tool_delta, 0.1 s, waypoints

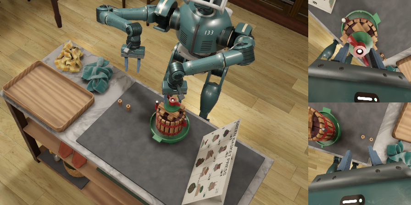R -60 1319 1197, -4 94 -34, -99 0 12, 47. L 138 1333 1016, 0 100 0, -100 0 -5, 58. Base. Camera 1594, 3 80 60, 100 -4 0

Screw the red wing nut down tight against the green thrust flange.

R500500500500501500500 L502499469500500498500 B500500500
